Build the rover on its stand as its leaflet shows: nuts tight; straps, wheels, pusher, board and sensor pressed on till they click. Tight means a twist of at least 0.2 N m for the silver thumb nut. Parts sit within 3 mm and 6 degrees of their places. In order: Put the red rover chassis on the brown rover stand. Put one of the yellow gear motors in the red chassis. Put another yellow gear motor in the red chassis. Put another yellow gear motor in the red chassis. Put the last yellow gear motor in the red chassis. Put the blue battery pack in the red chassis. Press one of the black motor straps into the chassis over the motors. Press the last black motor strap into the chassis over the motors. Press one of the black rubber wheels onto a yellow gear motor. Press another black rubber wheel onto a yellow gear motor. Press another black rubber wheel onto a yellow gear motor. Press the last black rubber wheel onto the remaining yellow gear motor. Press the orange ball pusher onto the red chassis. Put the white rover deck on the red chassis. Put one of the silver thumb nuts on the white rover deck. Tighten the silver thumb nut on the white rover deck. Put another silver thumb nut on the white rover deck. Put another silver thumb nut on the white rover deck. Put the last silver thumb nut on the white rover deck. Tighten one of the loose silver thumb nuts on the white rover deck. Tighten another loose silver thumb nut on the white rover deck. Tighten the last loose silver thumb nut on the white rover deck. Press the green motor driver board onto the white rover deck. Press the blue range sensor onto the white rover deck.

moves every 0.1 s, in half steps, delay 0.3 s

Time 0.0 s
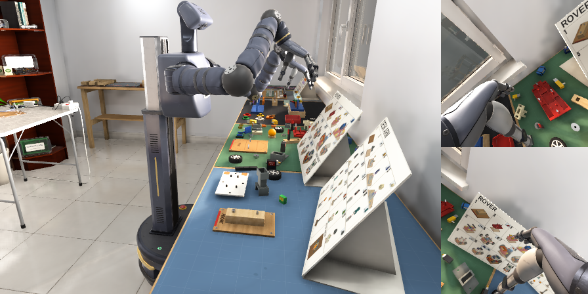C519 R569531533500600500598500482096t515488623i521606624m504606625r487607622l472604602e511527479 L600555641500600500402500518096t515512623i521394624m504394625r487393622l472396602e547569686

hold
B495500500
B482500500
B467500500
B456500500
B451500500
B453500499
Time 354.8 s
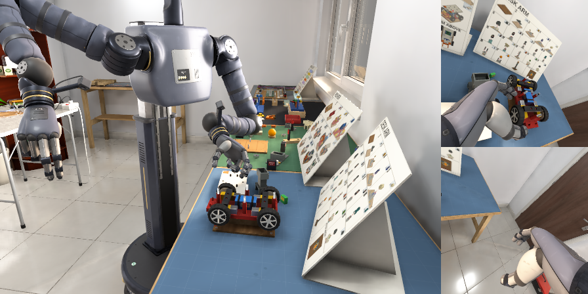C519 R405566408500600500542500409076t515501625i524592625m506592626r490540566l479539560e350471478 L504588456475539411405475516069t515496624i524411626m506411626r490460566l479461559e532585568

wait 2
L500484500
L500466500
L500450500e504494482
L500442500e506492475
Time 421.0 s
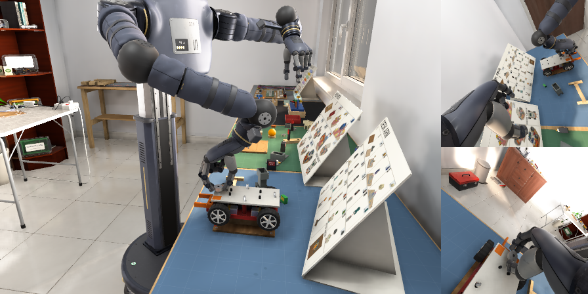C519 R497590431500600500400500509020t516531623i523565625m506567624r490541565l479539559e452510427 L559528507501600500476500597046t515495624i515412625m506456574r490460566l478461560e577492607

R498502499500574500500t503530488i498484495m499485494
R498500499498592499500t504529489i498483495m499484495r500500497l501500497e466510491
R497500498500598500500t504529488m499485494r500500497
R498500499501600498500t504528488m500486494l501501498
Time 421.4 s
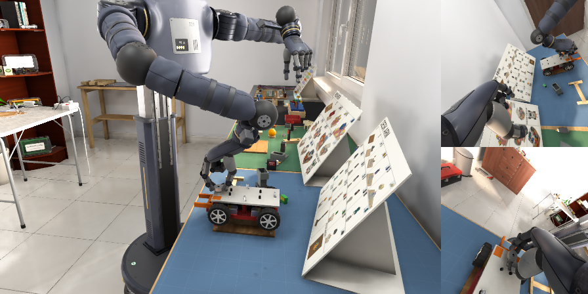C519 R497590431500600500405500532017t515532623i523564625m506565624r490541565l479539558e451512427 L559528507501600500476500597046t515495624i515412625m506456574r490460566l478461560e577492607

R498502499501602498500t503525490i498486495m500488495r500500497l500500498e426510483
R498502499500602500500t502522492i498488496m500489496l500500498
R498502499500600500500t502519493i498489496m500491496r500501497l500500498
R497502501498600499500t502517494i498491497m500491497l500501498
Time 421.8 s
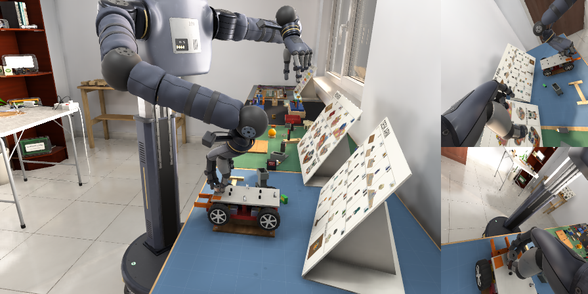C519 R497590430500600500451500587016t515533623i524563625m506563624r490540561l479540555e441515425 L558528507501600500476500597046t515495624i515412625m506456574r490460566l478461560e577492607

R497502501498600499500t502516495m500492497r500501498e401494493
R497502501498600499500t502515495i498492497m500493497l500501499
R498502499499594497500r499501499l500501499
R498502499499588497500i499492498
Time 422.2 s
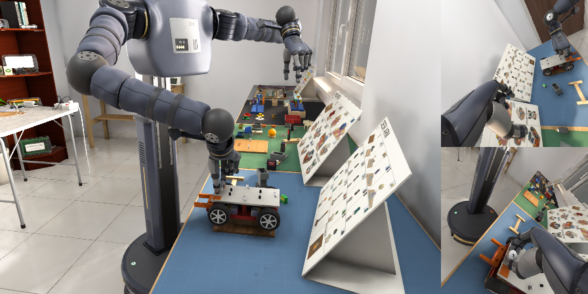C519 R497590430499600500525501597016t515532624i524563625m506564625r490541558l479540552e422517422 L558528507501600500476500597046t515495624i515412625m506456574r490460566l478461560e577492607

R497502501500580500500t502518494i499490497m499492497r500501499
R499502502500572500500t502520493i498489497m499490497r500501499
R500502504500566500500e468504511
R500502504500566500500e466536524
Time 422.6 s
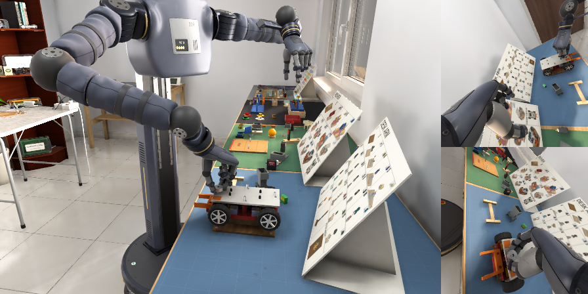C519 R496590430499600499587501550017t515532623i524564625m506564624r490542557l478542551e403513422 L558528507501600500476500597046t515495624i515412625m506456574r490460566l478461560e577492607

R500502504500570500500e467564538
R501502503500576500500t503518494i499490497m500491496e475584553
R502502501500586500500e490594562
R500504500500596500500
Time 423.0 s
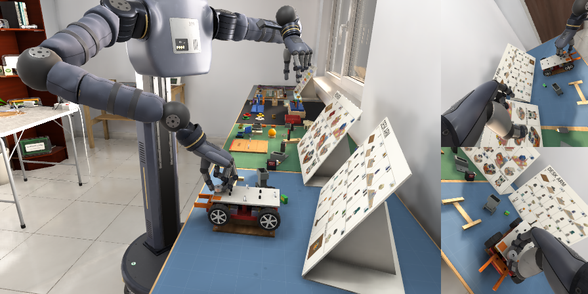C519 R496590431499600500600501501016t515532624i523563625m505564625r490543556l478542551e395519427 L558528507501600500476500597046t515495624i515412625m506456574r490460566l478461560e577492607

R500504500499602502500t503517494i498491497m500492497
R502502501499604502500m500493497
R502502501499604502500
R502504501499602502500
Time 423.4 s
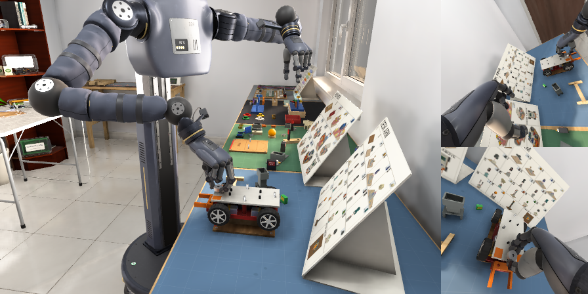C519 R496590431500600501585500447016t515532624i524563625m506563625r490543556l478542551e395534437 L558528507501600500476500597046t515495624i515412625m506456574r490460566l478461560e577492607

R502502501501602503500e598552555
R502502501501600503500
R501502503500568504500t502519494m500492497
R501502503500528504500
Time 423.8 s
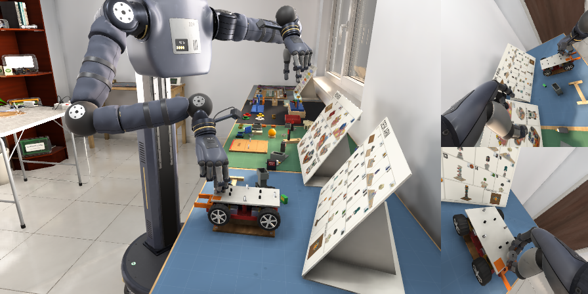C519 R497590431502600500515500401016t515532624i523563625m506563624r490543556l478542551e414552452 L558528507501600500476500597046t515495624i515412625m506456574r490460566l478461560e577492607

hold
R499502502502500501500
hold
hold
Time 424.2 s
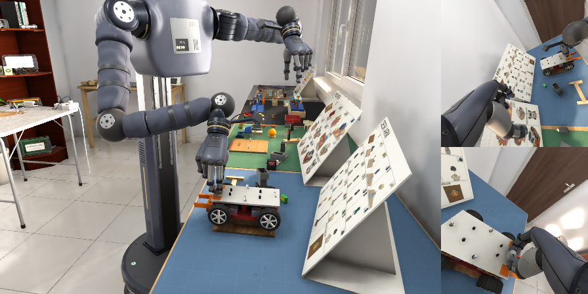C519 R497590431500600499475500403016t515532624i523563625m505563624r490543556l478542551e423555457 L559528507501600500476500597046t515495624i515412625m506456574r490460566l478461560e577492607

hold
Rt503517494m500492497
hold
hold
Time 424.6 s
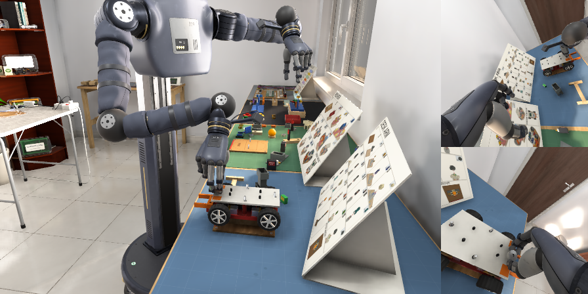C519 R497590431500600500475500403016t515532624i523564625m505564625r490543556l478542551e423555457 L559528507501600500476500597046t515495624i515412625m506456574r490460566l478461560e577492607

Rt501510497i499494498m500495498
R499502502500498500500t500502500i500499500m500499500
R499500502500490500500t500499500i500501500m500501500
R500498500502478501500t500498500i500502500m500502500
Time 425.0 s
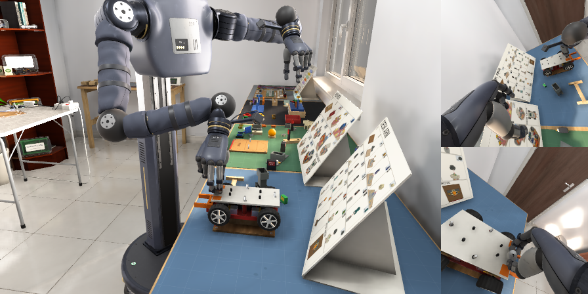C519 R497590431500600500475500403017t515532624i524564625m505564625r490543556l478542551e423555457 L559528507501600500476500597046t515495624i515412625m506456574r490460566l478461560e577492607

R500498500502446501500t500497500i500503500m500504500e450480467
R498498499500414500500t500493500i500506500m500506500r500499501l500499501
R496498500501400498500t500492500i500506500m501508500r500497503
R497498501501396498500t500493500m501504500r500498506l501498505e410434440
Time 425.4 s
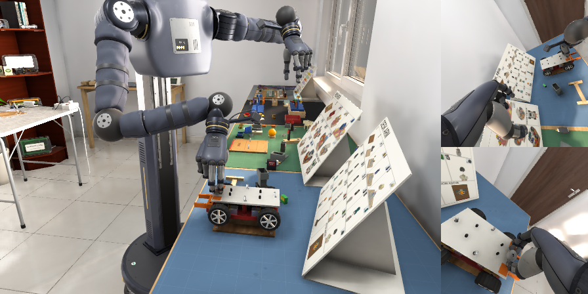C519 R497590431500600501488501401021t515530624i524566625m505566625r490543556l478542551e421555456 L559528507501600500476500597046t515495624i515412625m506456574r490460566l478461560e577492607

R500498500501394498500r500499504l501499504
R499498497501396498500r500500503
R498498499501398498500r500500502l500500502
R498498499501400498500r500500502e481416444
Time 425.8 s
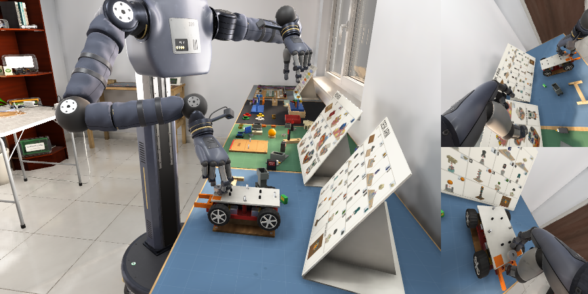C519 R496590431499600500559501419036t515522624i524572625m506573625r490540560l478540554e403545444 L558528507501600500476500597046t515495624i515412625m506456574r490460566l478461560e577492607

R499498497502412497500r500500502l500500502e503410441
R501496494502424497500r500500502l500500502e519416446
R501498494501430498500r500500502e532428456
R501498494500434500500r500500502l500500502e536450468
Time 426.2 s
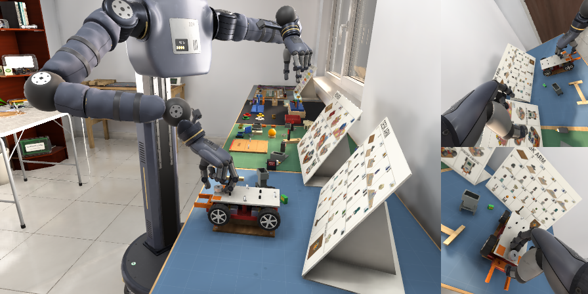C519 R496590432498600499598501482036t515521624i524573625m506573625r490540563l478539557e394528433 L558528507501600500476500597046t515495624i515412625m506456574r490460566l478461560e577492607

R501496494500434500500
R501498498503432499500l501500501
R503498499503422499500
R503498499500408500500
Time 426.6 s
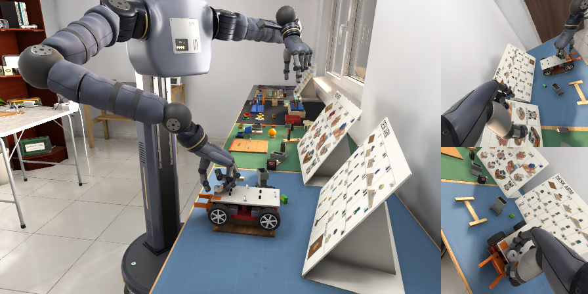C519 R496590430499600499592501540037t515521624i524573625m506573625r490540566l478539559e402512422 L559528507501600500476500597046t515495624i515412625m506456574r490460566l478461560e577492607

R503498499500400500500
R503500499500398500500e595504498
R503500499500396500500
R503500499499394502500
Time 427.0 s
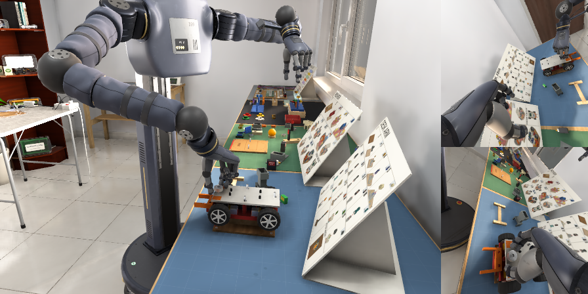C519 R496590430500600499556501583037t515521624i524573625m506573625r490540566l479539560e410515422 L558528507501600500476500597046t515495624i515412625m506456574r490460566l478461560e577492607

R502500501499396502500
R503498499499396502500e589486515
R501500498497396501500
R501500498497396501500
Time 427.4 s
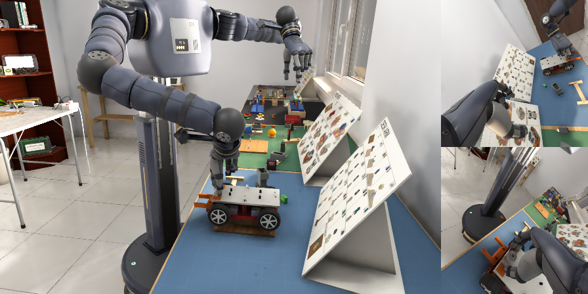C519 R497590431501600500481500598037t515521624i524573625m506573625r490540566l479539560e431516423 L559528507501600500476500597046t515495624i515412625m506456574r490460566l478461560e577492607

R500500500496394502500
R500500500496396502500e540478508
R500500500497420501500
R500502500499454502500
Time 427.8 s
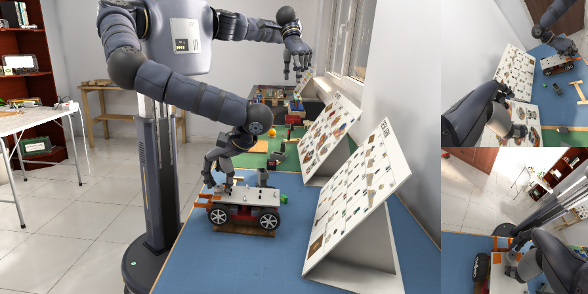C519 R497590431501600501418500557037t515521624i524573625m506573625r490540566l479539560e446514426 L559528507501600500476500597046t515495624i515412625m506456574r490460566l478461560e577492607

R500504500499480502500
hold
R500502500500498500500
R500500500
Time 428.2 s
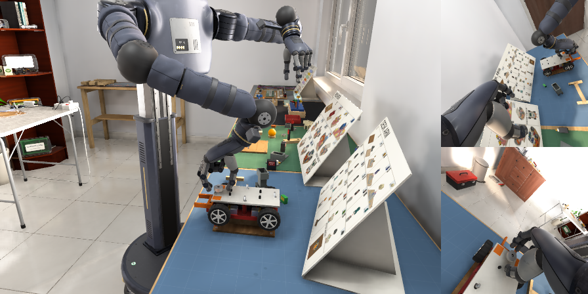C519 R497590431500600500400500509037t515521624i524573625m506573625r490540566l479539560e452511427 L559528507501600500476500597046t515495624i515412625m506456574r490460566l478461560e577492607

hold
hold
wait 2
Rt500505500i500494500m500495500
R500500500500502500500t500508500i500491500m500492500
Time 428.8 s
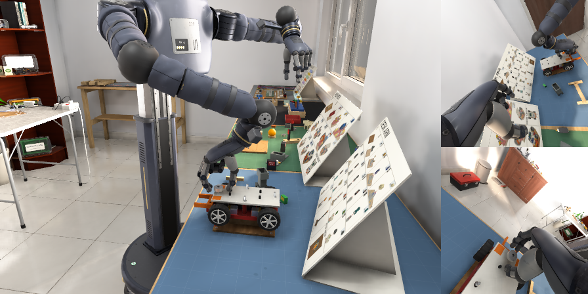C519 R497590431500600500400500508037t515521624i524573625m506573625r490540566l479539560e452511427 L559528507501600500476500597046t515495624i515412625m506456574r490460566l478461560e577492607

Rt500508499i499496499m500497499r500500499l500500499
R498500499500502500500t500501500i500498500m500498500r500500501l500499500
R500500500500506500500t500502500i500496500m500496500r500500501
R500500500500514500500i500497501m500497501r500500501
R500500500500532500500i500496500m500499500
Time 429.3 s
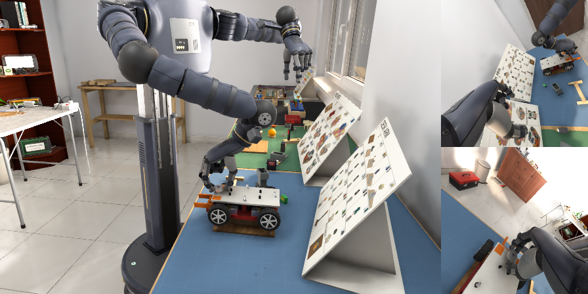C519 R497590431500600500400500509023t515529624i523566625m506567624r490540566l479539559e452511427 L559528507501600500476500597046t515495624i515412625m506456574r490460566l478461560e577492607

R500500500498550499500t500503501i500501500m500502500
R500500500498572499500t500504499i500496499m500497499r500500499
R498500499501592498500t501514496i499491497m499491497r500500497l500501498e469512490
R497500498501600498500t503522491i498485495m499486495l501500497
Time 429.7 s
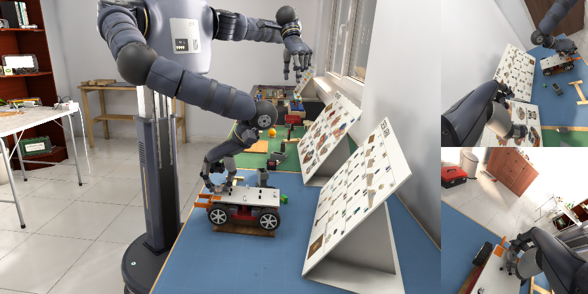C519 R497590431500600500404500527021t515529624i524564626m506566625r490540567l479539560e452512427 L558528507501600500476500597046t515495624i515412625m506456574r490460566l478461560e577492607

R499500497500600500500m499488496r500500497l501500497
R498500499500600500500t503521493r500500497l501501497
R498500499501602498500t502519493i497488496m500490496r500500497l501500497e416506484
R498500499499602497500r500500497l500500498
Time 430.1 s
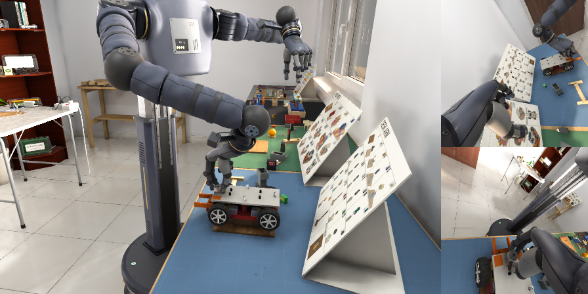C519 R497590430500600499443501582016t515532624i525562625m506564625r490540564l479539557e445514425 L559528507501600500476500597046t515495624i515412625m506456574r490460566l478461560e577492607

R498500499498600499500t502517494i498489497m500492497r500500497l500500498
R497500501500600500500t501516495i498490497m500492497l500500498e403496494
R497500501501600498500r500501497l500501498
R497500501499594497500t501515495m500493497
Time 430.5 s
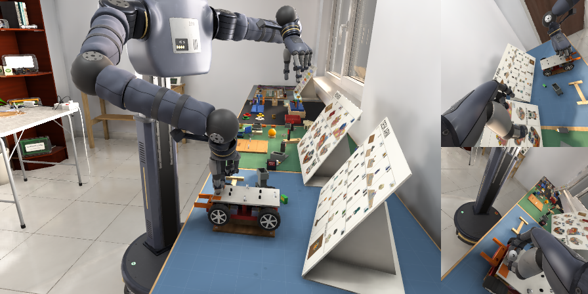C519 R497590430500600499516501599016t515531624i524562625m506563625r490540560l479539554e428517423 L558528507501600500476500597046t515495624i515412625m506456574r490460566l478461560e577492607

R497500501498588499500i498491497l500501499
R497502501498580499500t502514496r499501499l500501499e451476500
R499502502498572499500
R499500502500568500500r500501499l500501499e464510513
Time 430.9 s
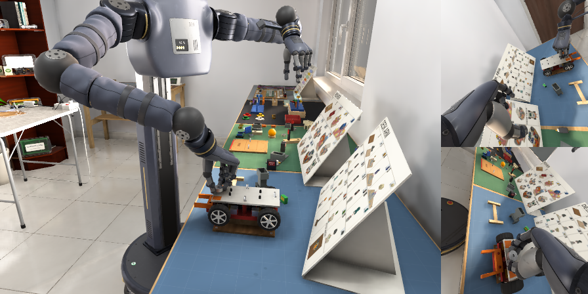C519 R496590430499600500578501563017t515531624i524562625m506563625r490541557l479540552e408515422 L559528507501600500476500597046t515495624i515412625m506456574r490460566l478461560e577492607

R498502503500568500500t502515495r500502499e462548531
R500502504500572500500t502514496m500494498e467568543
R500500504498576499500t502516495m500493497e476584554
R501500503497586501500i498490497e490592562
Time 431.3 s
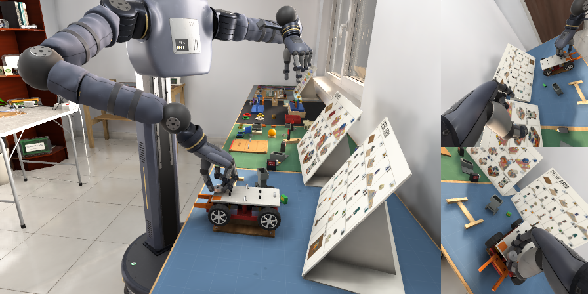C519 R496590431499600500599501513017t515531624i524562625m506563625r490542556l478541551e399513423 L559528507501600500476500597046t515495624i515412625m506456574r490460566l478461560e577492607

R499502502499596502500m500492497
R500502500499602502500
R502502501499602502500
R501500503499602502500
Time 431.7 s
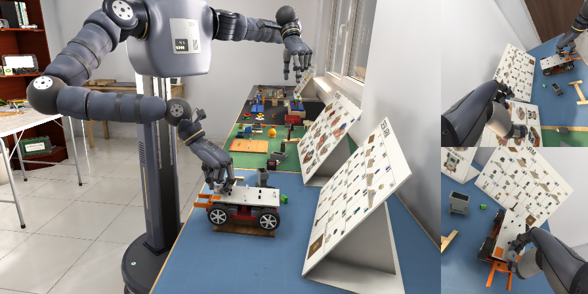C519 R496590431500600501589501454017t515531624i524562625m506563625r490543556l478542551e394530434 L558528507501600500476500597046t515495624i515412625m506456574r490460566l478461560e577492607

R501502503499602502500
R503502502498602503500e598554555
R502500504498598503500i499491497m500494498
R502500504501564503500
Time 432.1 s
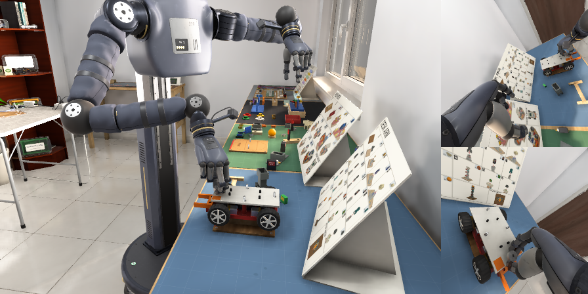C519 R496590431501600501531501405017t515531624i524562625m506563625r490543556l478542551e405547447 L558528507501600500476500597046t515495624i515412625m506456574r490460566l478461560e577492607

R502500504501524503500
Rt502515496
Rt502510497i498494498m500496498
hold
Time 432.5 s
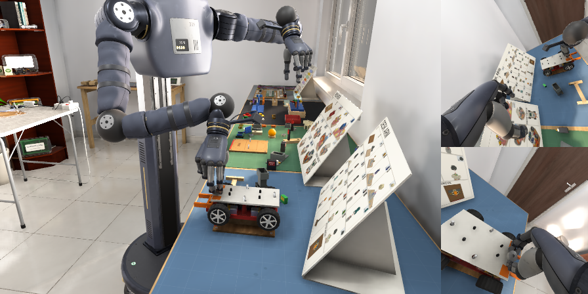C519 R497590431501600501475501403017t515531624i524562625m506563625r490543556l478542551e422556457 L559528507501600500476500597046t515495624i515412625m506456574r490460566l478461560e577492607

hold
Ri499493498
Rt502511497i499492498m500495498
Rt502512497m500494498
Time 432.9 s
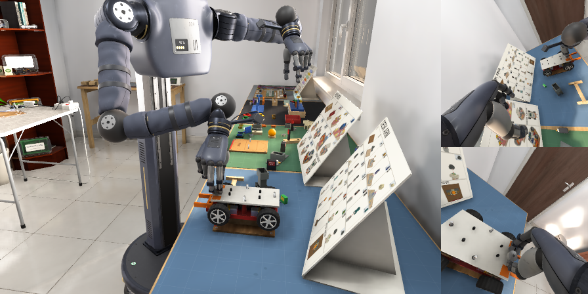C519 R497590431500600500474500403017t515531624i524563625m506564625r490543556l478542551e423556458 L558528507501600500476500597046t515495624i515412625m506456574r490460566l478461560e577492607

hold
Rt502511497
Rt501509498i499494498m500496499
R500500500500498500500t501503499i500498499m500498499
Rt500499500i500501500m500501500
R500498500500492500500t500498500i500502500m500502500
R500496500500480500500t500497500i500503500m500503500
R498498499500450500500t500496500i500504500m500504500
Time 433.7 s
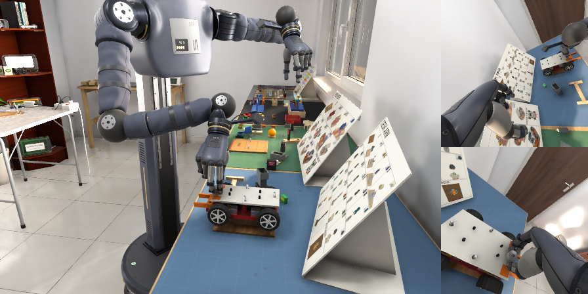C519 R497590431500600500475500403018t515531624i524563625m506564625r490543556l478542551e423556457 L558528507501600500476500597046t515495624i515412625m506456574r490460566l478461560e577492607

R497500501500416500500t500493500i500508500m500506500r500499502l500499501e420464451
R496500500501400498500m500505500r500498506l500498505
R496498500503396499500r500499504l500499504
R497500501500394500500t500498500r500499503l501499506
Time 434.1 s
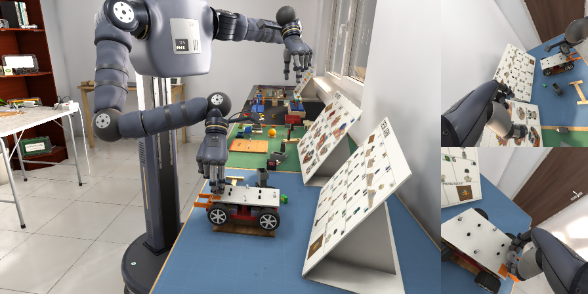C519 R497590431500600500503500400026t515526624i524567626m506568625r490543556l478542551e413552451 L559528507501600500476500597046t515495624i515412625m506456574r490460566l478461560e577492607

R500500500501396498500r500498504e435418441
R498498499503398499500m501501500l501499504
R499498497503400499500r500499503l500500502
R499498497502408497500r500500502e498426450
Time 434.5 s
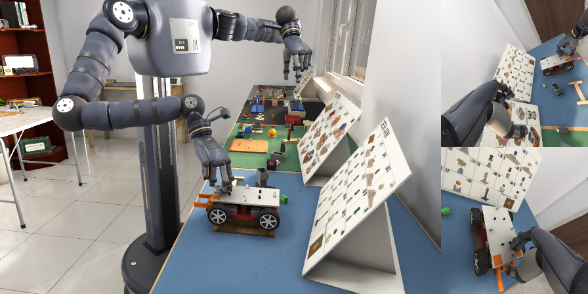C519 R496590431499600500573501431036t515522624i524573626m506572625r490541561l478540557e397537439 L558528507501600500476500597046t515495624i515412625m506456574r490460566l478461560e577492607

R499498497502420497500r500501501e514426450
R499498494501426498500r500501501e527434456
R501498494501428498500
R501498494501430498500
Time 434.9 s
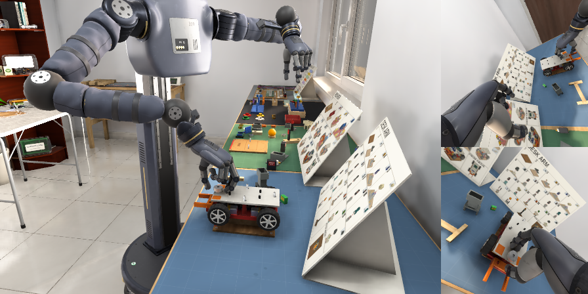C519 R496590432499600500599501489037t514521624i524573625m507573625r490539565l479539559e394525431 L558528507501600500476500597046t515495624i515412625m506456574r490460566l478461560e577492607

R501500498502428501500
R501498498502416501500
R503498499500404500500
R503500499501398498500e590506494
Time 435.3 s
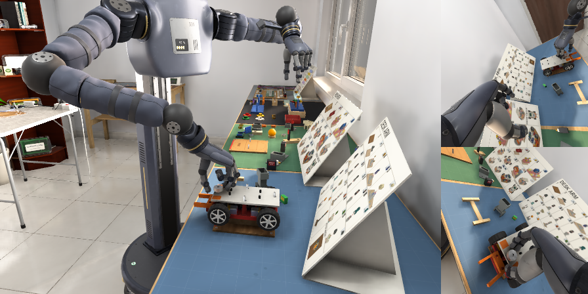C519 R496590430499600499588501548037t514521624i524573625m507573625r490540566l478539559e403517424 L559528507501600500476500597046t515495624i515412625m506456574r490460566l478461560e577492607

R503500499500396500500
R503498499499394502500
R502500501499394502500
R503500499499396502500e595480509
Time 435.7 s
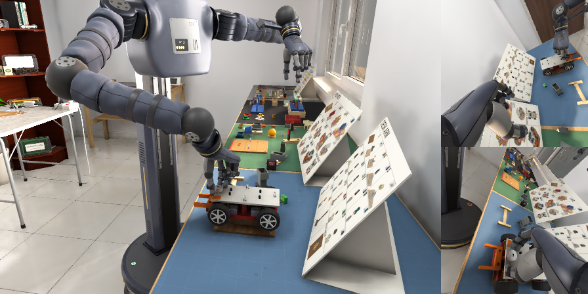C519 R496590430501600500534500594037t514521624i524573625m507573625r490540566l478539559e421519423 L559528507501600500476500597046t515495624i515412625m506456574r490460566l478461560e577492607

R501500498499396502500
R501498498497396501500
R500500500497396501500e558482512
R500500500497396501500
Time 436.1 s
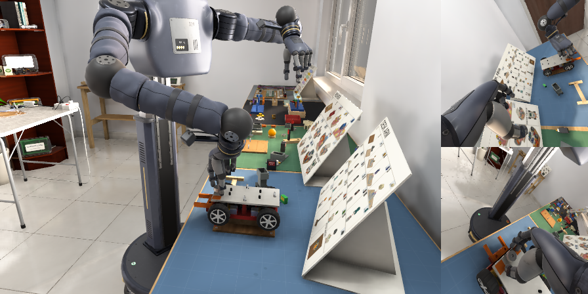C519 R497590431501600501466500594037t514521624i524573625m507573625r490540566l478539559e437518424 L559528507501600500476500597046t515495624i515412625m506456574r490460566l478461560e577492607

R500500500497400501500
R502504501497428501500t500499501
R503504499497462501500e514484499
R499504497499484502500
